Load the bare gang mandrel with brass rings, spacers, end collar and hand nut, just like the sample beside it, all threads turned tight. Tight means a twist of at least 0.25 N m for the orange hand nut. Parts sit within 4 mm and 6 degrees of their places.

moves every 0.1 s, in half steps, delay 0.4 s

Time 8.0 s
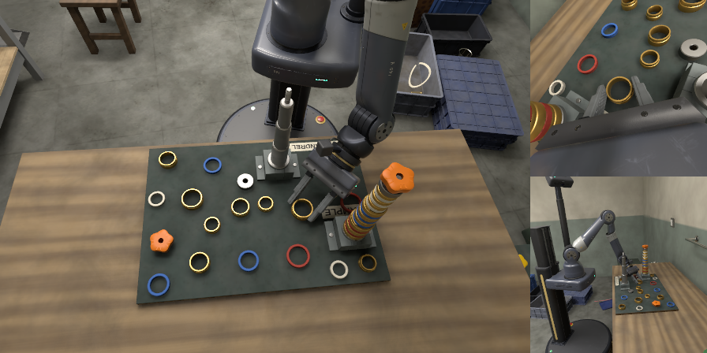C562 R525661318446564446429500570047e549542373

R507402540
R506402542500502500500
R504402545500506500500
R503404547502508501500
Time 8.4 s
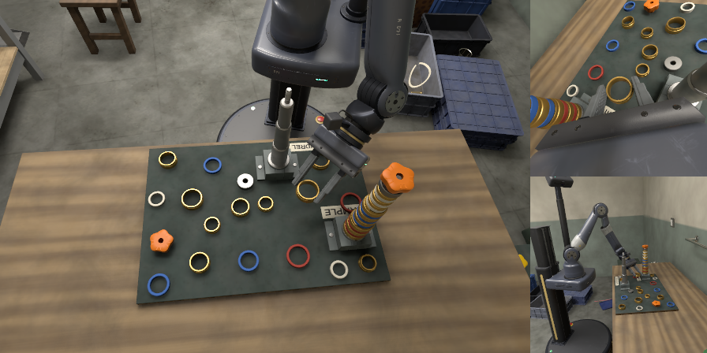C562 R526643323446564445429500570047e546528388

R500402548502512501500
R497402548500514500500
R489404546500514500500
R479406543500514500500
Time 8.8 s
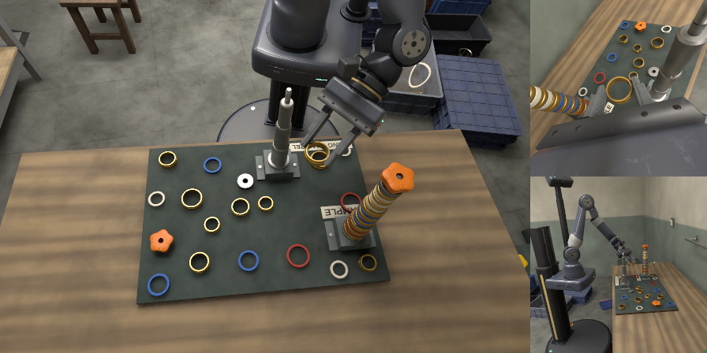C562 R528622333445564447431500572047e540516410

R461412537500510500500
R444428530
R442466515
R450498503499502502500
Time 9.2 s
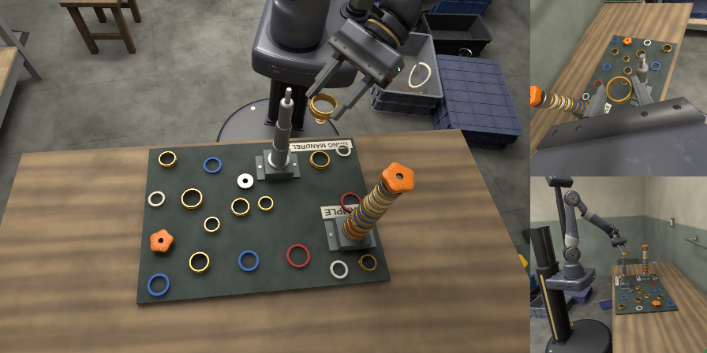C562 R526601343440565452438500578047e531511430

R469514496
R484514495
hold
hold
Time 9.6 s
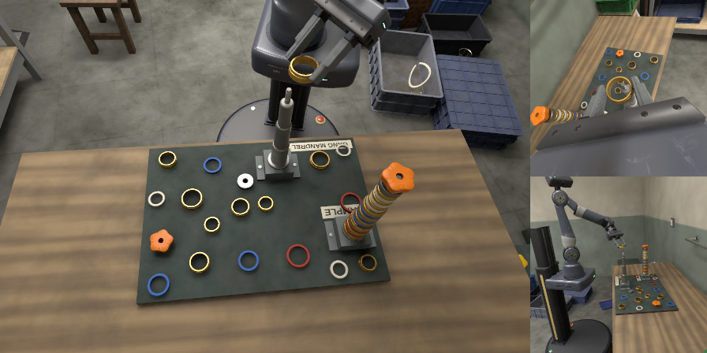C562 R515592346439565454440500580047e526510441

hold
R496520495
R494544491
R496566492
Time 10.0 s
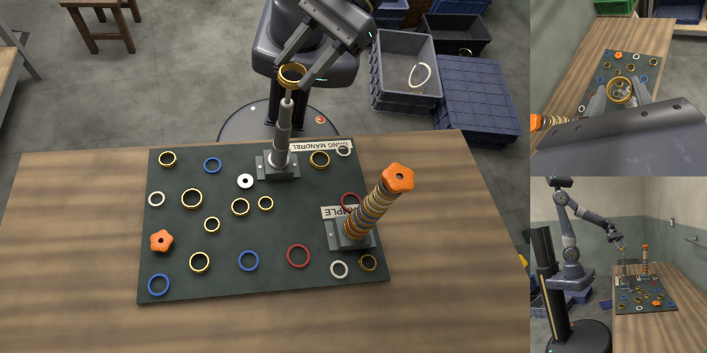C562 R513594346439564454440500580047e526510440

R498578496
R499586497
R500588500
R500586500
R500582500
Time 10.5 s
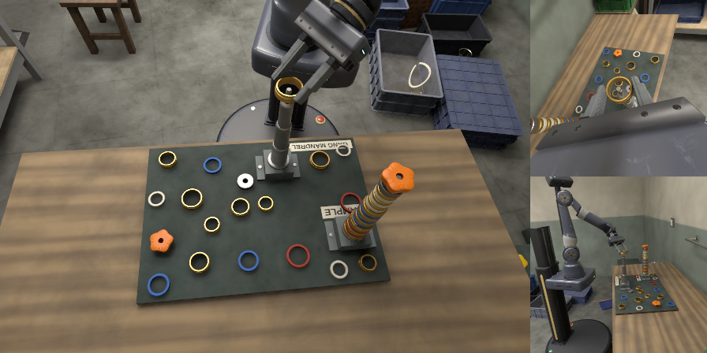C562 R512605344439564454440500580047e530511429

R500572500
R500560500500498500500
R499548502
R499540502
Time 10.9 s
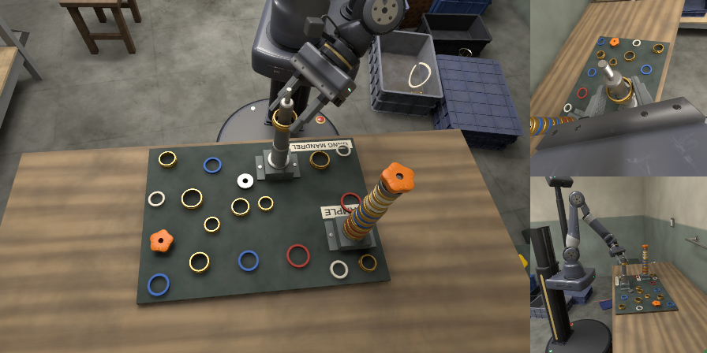C562 R512625344439564454440500580047e536515410

R499538502
R500538500
R500542500
R500544500
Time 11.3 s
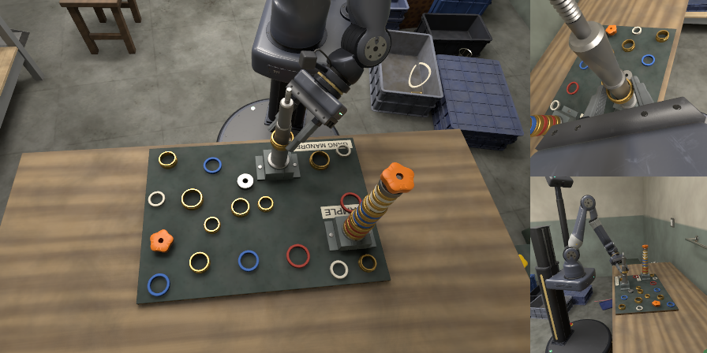C562 R512636344439564454440500580047e539520400

R501538498
R501530498
R501520498
R501512498498500499513
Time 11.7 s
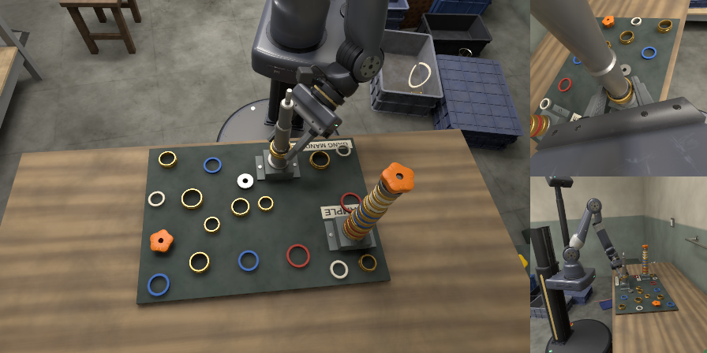C562 R512646344438564454440500580047e543527388

hold
hold
hold
hold
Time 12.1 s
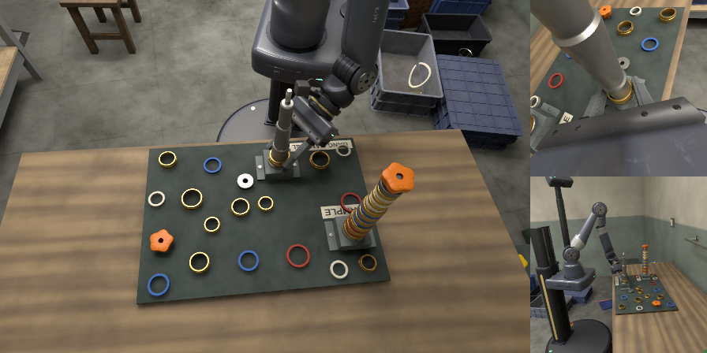C562 R512653344438564454440499580047e545531383

hold
R506494506
R516488513
R540480516
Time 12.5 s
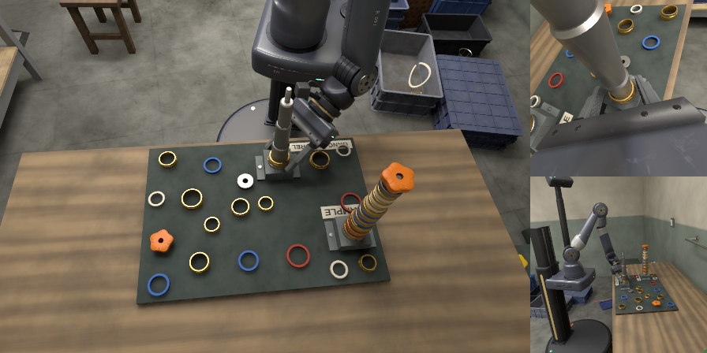C562 R512653344438564454440500580060e545531383

R562472515501498498500
R580474491501486498500
R590482461500474500500
R590490439500464500500
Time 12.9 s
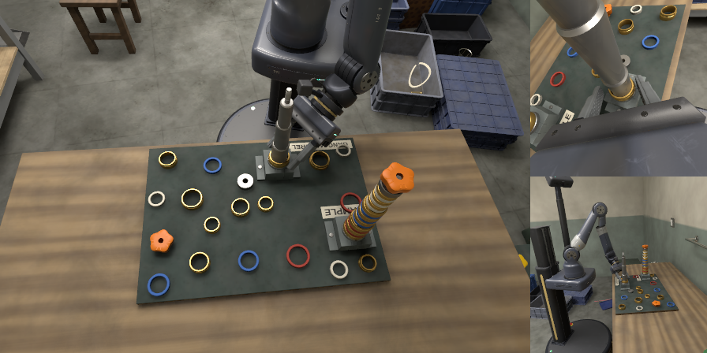C562 R515651346439564454440500580060e548529387

R586496427500456500500
R580504421500458500500
R572512427500468500500
R553524444500480500500
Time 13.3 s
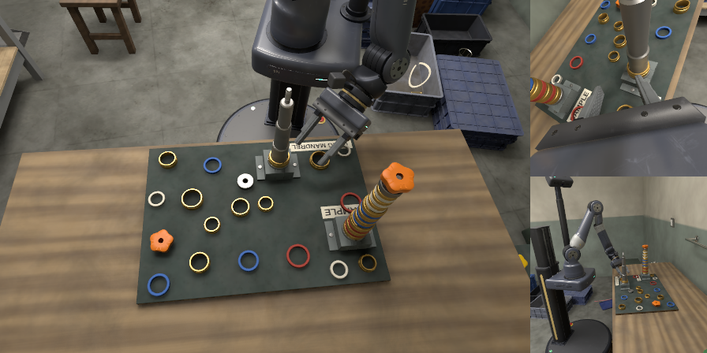C562 R534646341446564446430500571060e554527393

R532536466
R513532484
R503520495
hold
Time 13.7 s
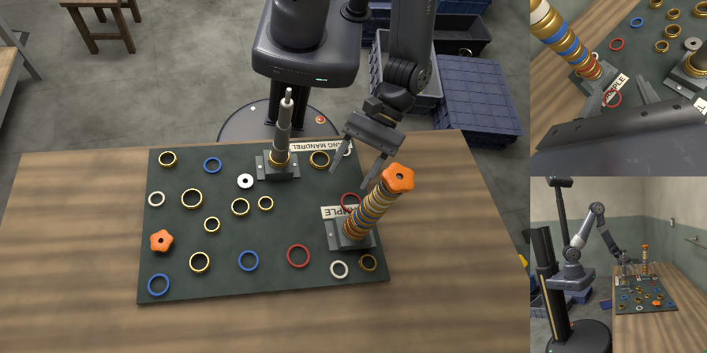C562 R551648325462564434413500550060e558532388

hold
hold
R495516504
R494532506
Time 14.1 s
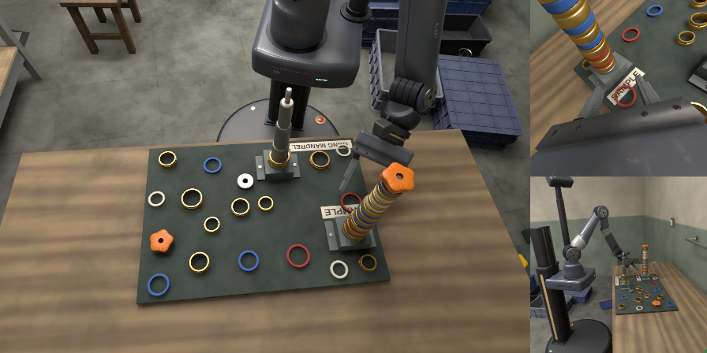C562 R554654321463564433412499548060e561536384

R495538504
R498534503
R499524502
R499512502
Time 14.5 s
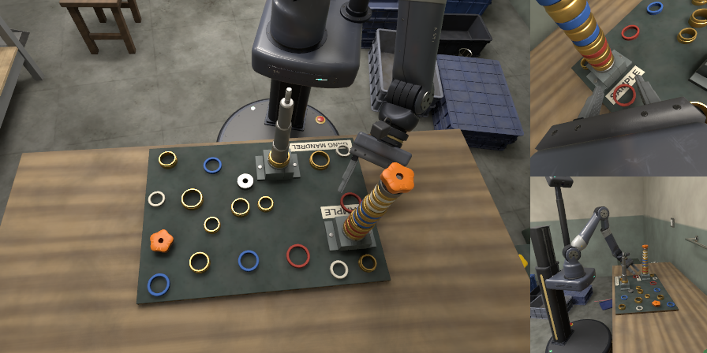C562 R553658322463565433412500548060e562539382

hold
hold
R497500501498500499476
hold
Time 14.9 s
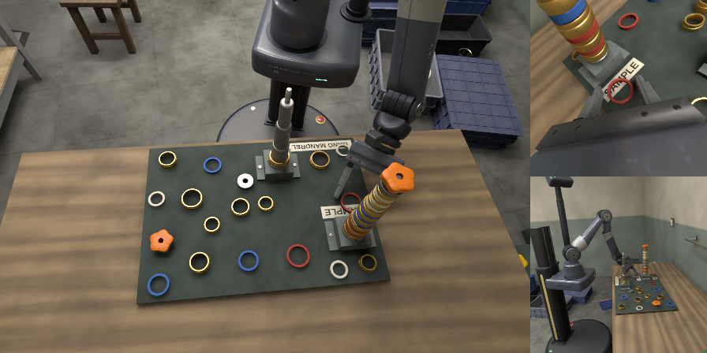C562 R553663322463564433412500548060e564543379

R499498502500500500500
hold
hold
hold
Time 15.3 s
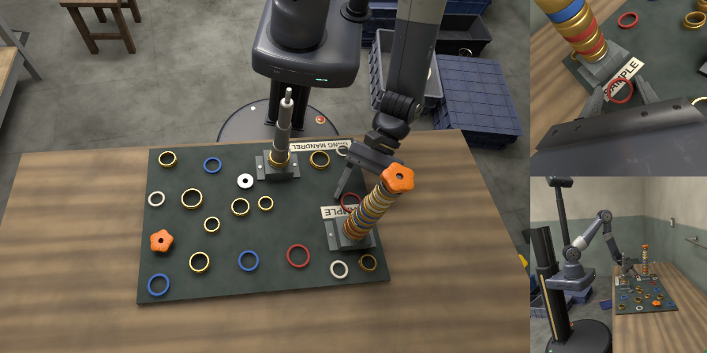C562 R553664322463564433412500548049e564544378

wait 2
R497490501
R495476504
R489450510500504500500
R481424514500508500500
R472408520500514500500
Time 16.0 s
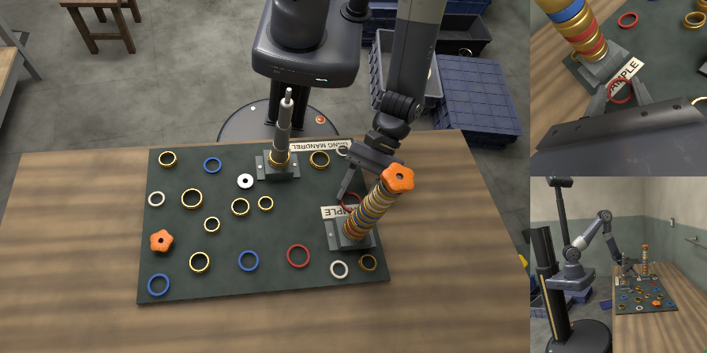C562 R553663322463564433412500548046e564543379

R466404526500518500500
R461402530500520500500
R458404532500520500500
R458404535500520500500
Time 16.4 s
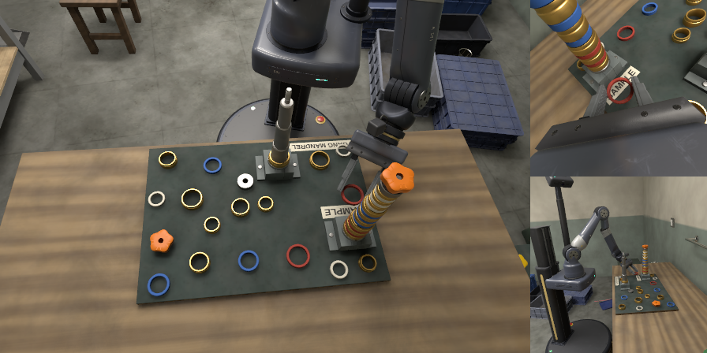C562 R550651324461564434414500552046e557531389

R457404536502520501500
R456406538502520501500
R456408538499522502500
R453410539499522502500
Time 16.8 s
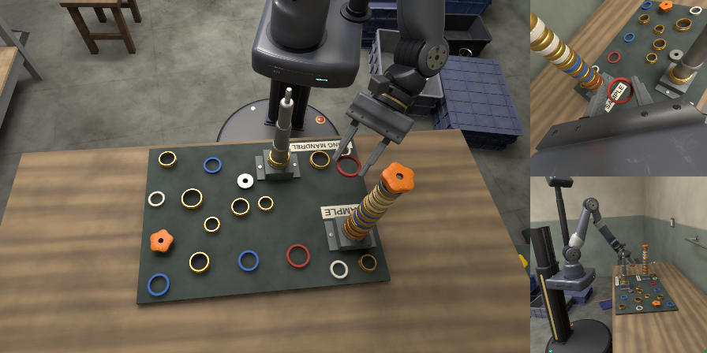C562 R542630330452564441423501563046e546518406

R448410540500520500500
R436420535500514500500
R428434529
R433466518501504503500
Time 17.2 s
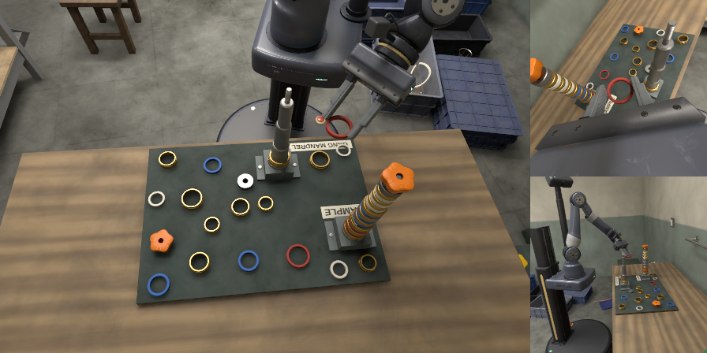C562 R533609338443564449433500574046e535512424

R446494505
R464508496
R482510495
R494506498
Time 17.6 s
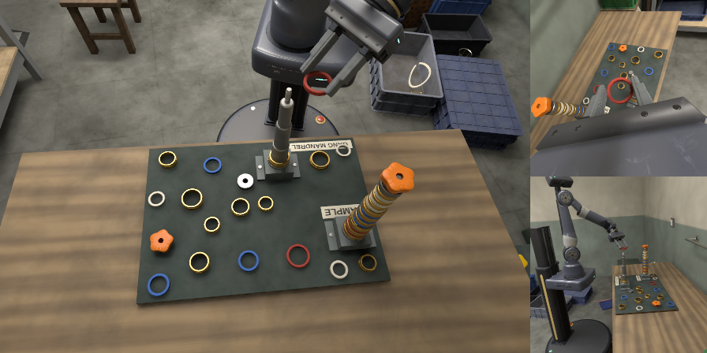C562 R522594345440565453439501579046e527510437

hold
hold
R495520497
R493544493
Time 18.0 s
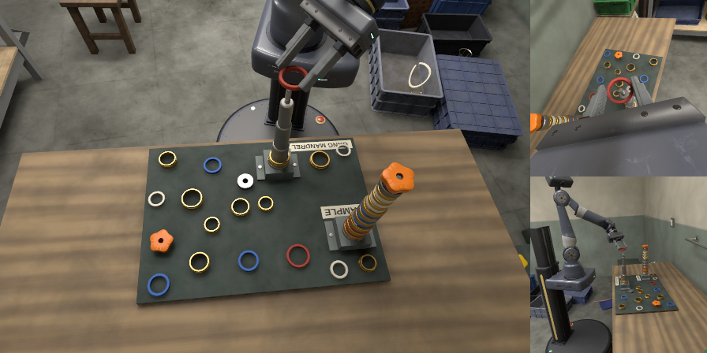C562 R513595345439564454440500580046e527510439

R494568494
R497582498
R498590499
R500590500
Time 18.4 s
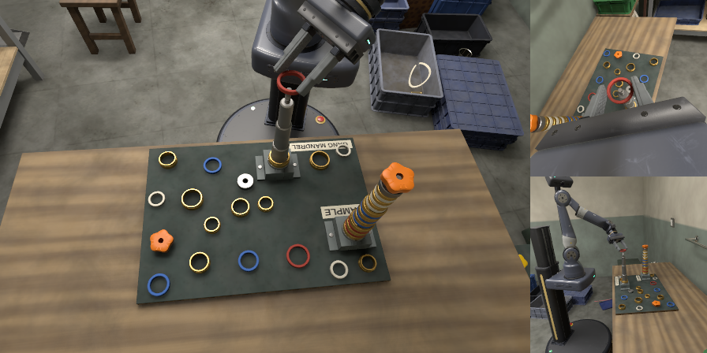C562 R513600344438564454440500580046e528510435

R500588500498498499500
R500582500
R500572500
R500558500
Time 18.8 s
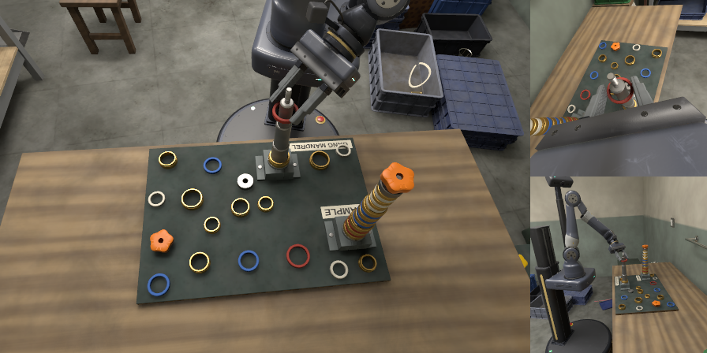C562 R512619344438564454440499580046e533513418

R499548502
R499540502
R500538500
R501542498
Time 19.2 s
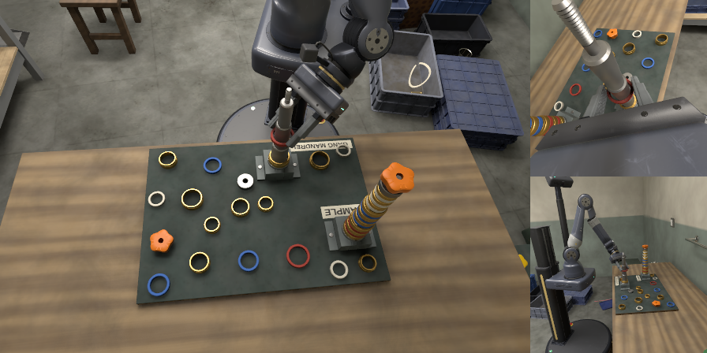C562 R512635344439564454440500580046e538519402

R498538499
R500532500
R500522500
R500512500501500498514
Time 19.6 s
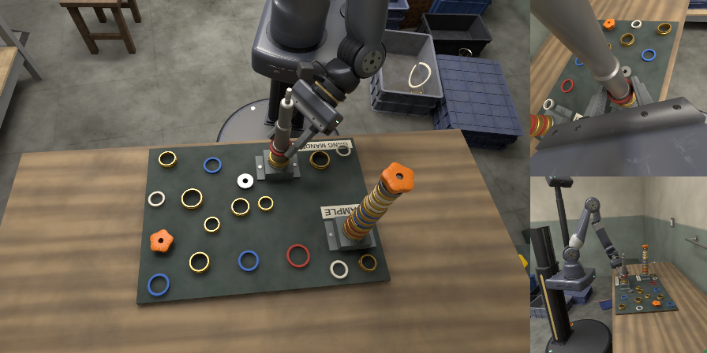C562 R512644344439564454440500580046e542524392

hold
hold
hold
hold
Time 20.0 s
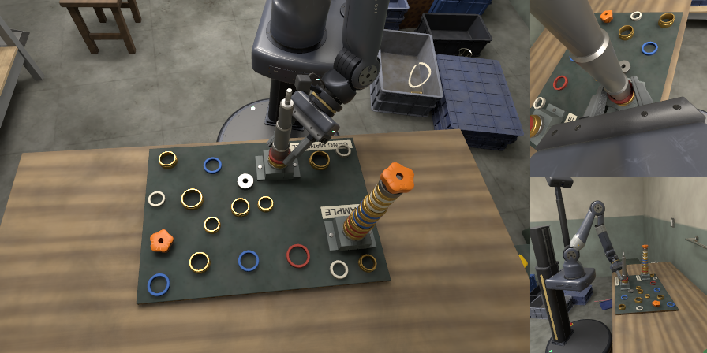C562 R512649344439564454440500580049e543528387

hold
R506496506500498500500
R517490511500496500500
R536480519500484500500
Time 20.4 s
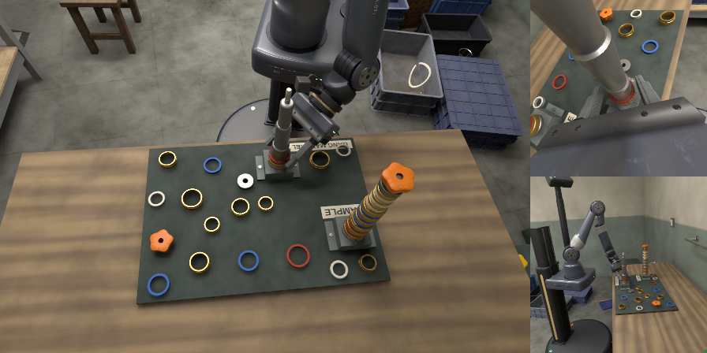C562 R512649344439565454440500580060e543528387

R553476525500468500500
R567482522498458499500
R571492513498452499500
R567508501500450500500
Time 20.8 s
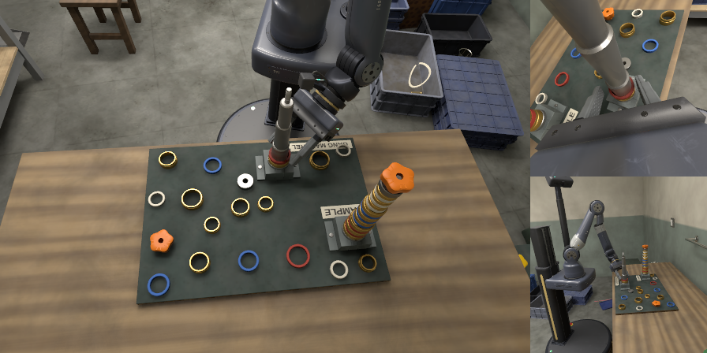C562 R516647346441565451436500576060e545526391

R557522494500452500500
R540534493500460500500
R525540495500472500500
R511534498501484498500
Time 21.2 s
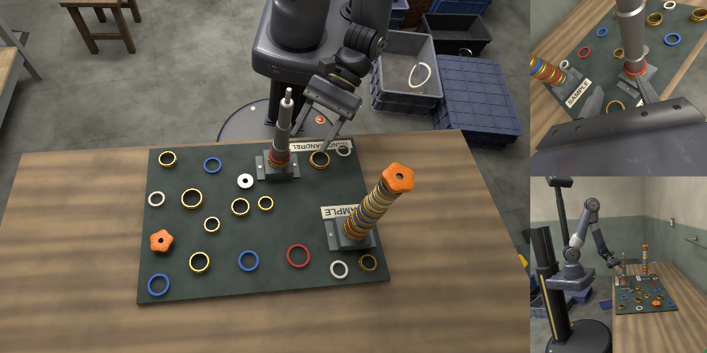C562 R531645349462564433413500550060e549524397

R503522499
hold
R500502500
hold
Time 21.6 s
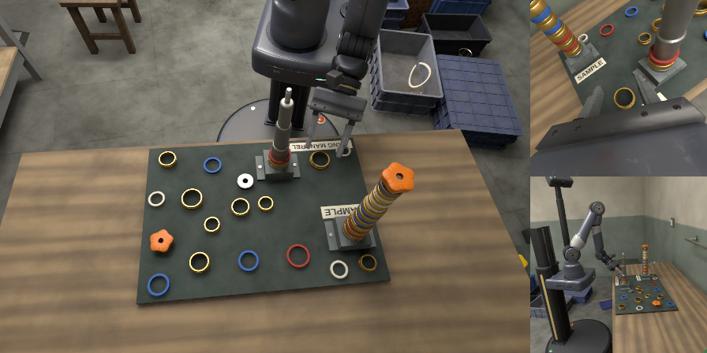C562 R538653348477565427404500529060e552530387

R499500502
R498502503
R497514505
R496528507
R497536505
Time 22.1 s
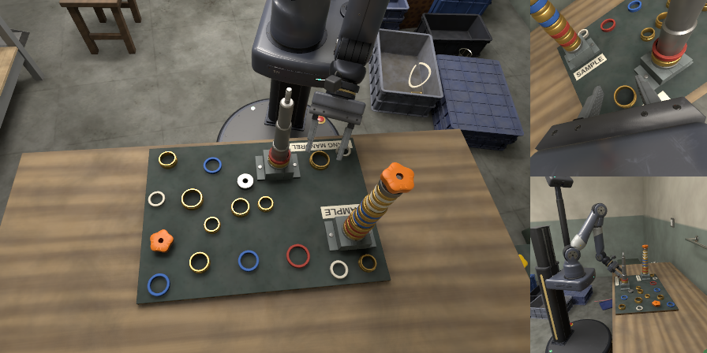C562 R538654348478565427404500529060e553532386

R499534504
R499524502
R499512502
hold
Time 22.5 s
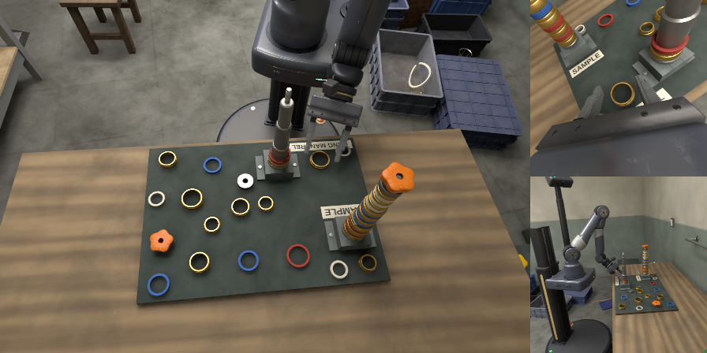C562 R537659349478565427404500529060e555535382

R499500502
R497500501500500500476
hold
hold
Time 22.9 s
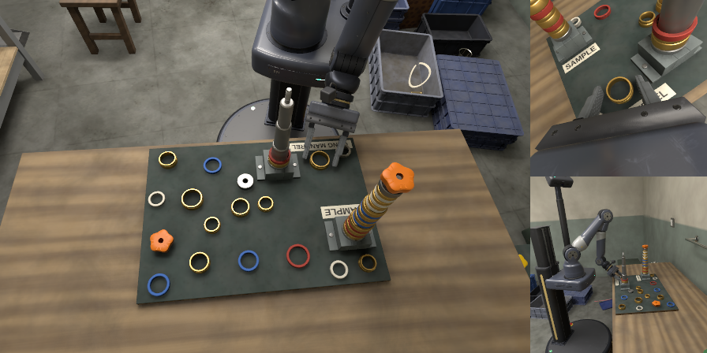C562 R537663349478565427404500529060e558542377

hold
hold
hold
R500488500
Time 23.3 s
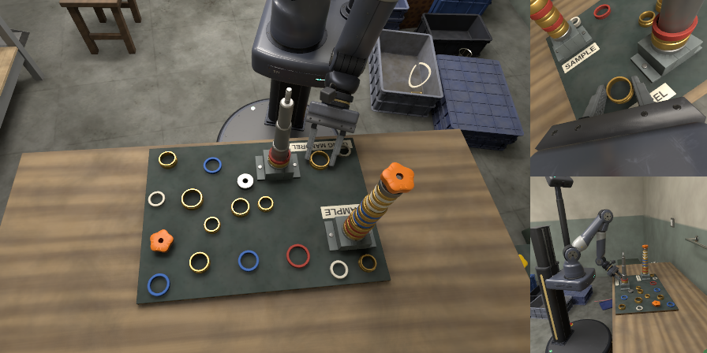C562 R537663349478565427404500529047e558542376

R501474498
R504452491497500498500
R507430478494500498500
R512414467487500494500
R516406458481498490500
R513402458485494490500
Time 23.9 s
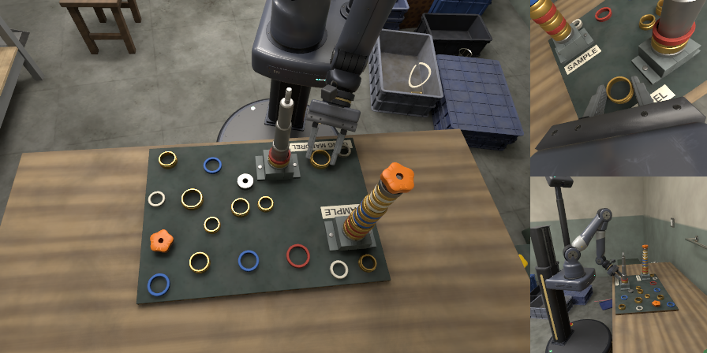C562 R538659348478565427404500529047e555536382

R507402464494490494500
R503408473506480499500
R499416480512470503500
R499412480512462508500
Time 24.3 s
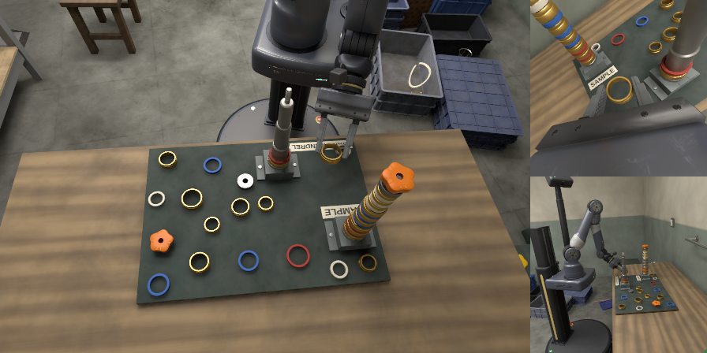C562 R541641340482558421404508527047e545521399

R497408479511460509500
R494404480505456511500
R488402485500454512500
R469408496499454516500
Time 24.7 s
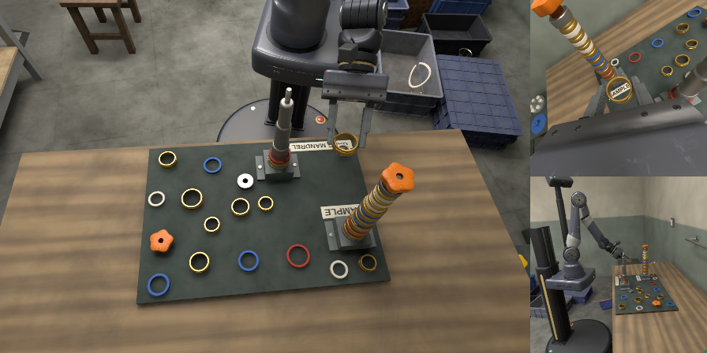C562 R542621334497562422401508510047e531511424

R455414506498454518500
R439430520499456516500
R428450529500456514500
R427470538501454510500
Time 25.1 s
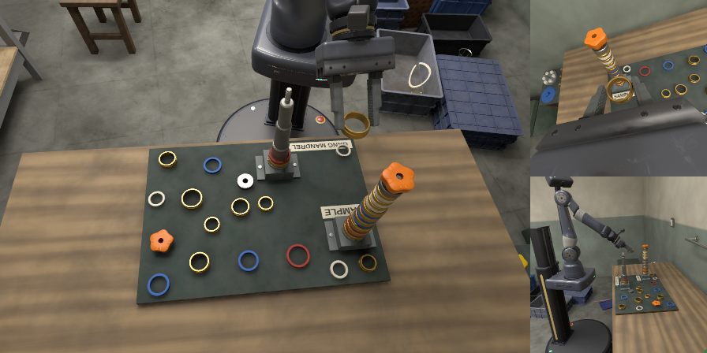C562 R540600330518565426403500476047e527510442

R431490543504454505500
R438508543506454499500
R445522540507456490500
R465536532508470484500
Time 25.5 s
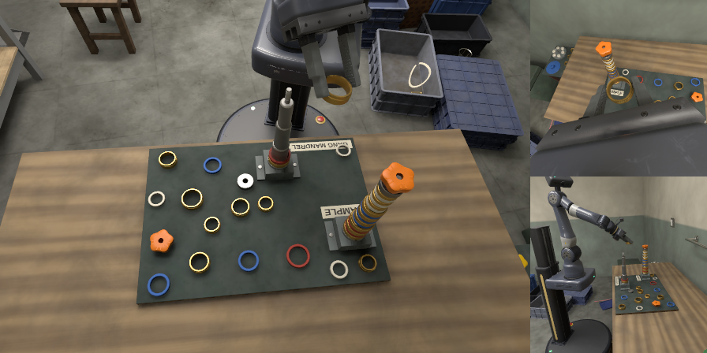C562 R526586335535566434417489445047e530511446

R482544524510484485500
R497536512508494491500
R503522502
R506510499503500499500
